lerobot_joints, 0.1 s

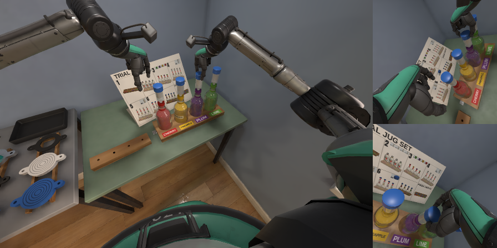R joints 70 44 -53 88 53 -76 30, 618 -220 272, 1 0 -100, 100 9 1, 23, tips 16 20 124, 16 71 125, 7 45 63, -10 43 56, -22 41 51. L joints 94 34 -79 101 66 -75 46, 531 25 327, 0 0 -100, -93 37 0, 47, tips 15 -4 124, 15 -89 126, 6 -44 74, -10 -40 66, -22 -39 60. Torso joints 316. Base. Head -14 48. Camera 101 -19 576, 61 -17 -77, -24 -97 1
{"right_j1.pos": 69.7, "right_j2.pos": 43.6, "right_j3.pos": -53.4, "right_j4.pos": 87.7, "right_j5.pos": 52.9, "right_j6.pos": -75.6, "right_j7.pos": 30.0, "right_grip.pos": 24, "right_thumb_x.pos": 16.0, "right_thumb_y.pos": 19.9, "right_thumb_z.pos": 124.3, "right_index_x.pos": 16.2, "right_index_y.pos": 71.3, "right_index_z.pos": 125.5, "right_middle_x.pos": 6.5, "right_middle_y.pos": 44.9, "right_middle_z.pos": 62.6, "right_ring_x.pos": -10.1, "right_ring_y.pos": 42.9, "right_ring_z.pos": 55.7, "right_little_x.pos": -22.0, "right_little_y.pos": 41.5, "right_little_z.pos": 50.5, "left_j1.pos": 93.7, "left_j2.pos": 34.3, "left_j3.pos": -78.6, "left_j4.pos": 100.6, "left_j5.pos": 66.3, "left_j6.pos": -74.7, "left_j7.pos": 45.9, "left_grip.pos": 49, "left_thumb_x.pos": 14.9, "left_thumb_y.pos": -4.1, "left_thumb_z.pos": 124.4, "left_index_x.pos": 15.1, "left_index_y.pos": -88.9, "left_index_z.pos": 125.7, "left_middle_x.pos": 5.8, "left_middle_y.pos": -43.9, "left_middle_z.pos": 74.0, "left_ring_x.pos": -9.7, "left_ring_y.pos": -39.8, "left_ring_z.pos": 65.6, "left_little_x.pos": -21.5, "left_little_y.pos": -39.3, "left_little_z.pos": 59.9, "t1.pos": 315.6, "forward.pos": 0.0, "left.pos": 0.0, "turn_left.pos": 0.0, "pan.pos": -14.2, "tilt.pos": 47.6}

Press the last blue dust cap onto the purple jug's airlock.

{"right_j1.pos": 69.8, "right_j2.pos": 43.6, "right_j3.pos": -53.4, "right_j4.pos": 87.7, "right_j5.pos": 53.0, "right_j6.pos": -75.7, "right_j7.pos": 30.0, "right_grip.pos": 26, "right_thumb_x.pos": 16.0, "right_thumb_y.pos": 18.5, "right_thumb_z.pos": 124.3, "right_index_x.pos": 17.2, "right_index_y.pos": 72.6, "right_index_z.pos": 125.5, "right_middle_x.pos": 6.6, "right_middle_y.pos": 45.0, "right_middle_z.pos": 62.6, "right_ring_x.pos": -10.4, "right_ring_y.pos": 42.2, "right_ring_z.pos": 56.0, "right_little_x.pos": -21.4, "right_little_y.pos": 41.0, "right_little_z.pos": 50.8, "left_j1.pos": 93.7, "left_j2.pos": 34.3, "left_j3.pos": -78.6, "left_j4.pos": 100.6, "left_j5.pos": 66.3, "left_j6.pos": -74.7, "left_j7.pos": 45.9, "left_grip.pos": 49, "left_thumb_x.pos": 15.1, "left_thumb_y.pos": -3.5, "left_thumb_z.pos": 124.3, "left_index_x.pos": 15.1, "left_index_y.pos": -89.1, "left_index_z.pos": 125.7, "left_middle_x.pos": 5.8, "left_middle_y.pos": -43.7, "left_middle_z.pos": 73.3, "left_ring_x.pos": -9.7, "left_ring_y.pos": -39.8, "left_ring_z.pos": 65.4, "left_little_x.pos": -21.3, "left_little_y.pos": -39.2, "left_little_z.pos": 59.3, "t1.pos": 315.6, "forward.pos": -0.2, "left.pos": 0.2, "turn_left.pos": 0.0, "pan.pos": -14.1, "tilt.pos": 47.6}
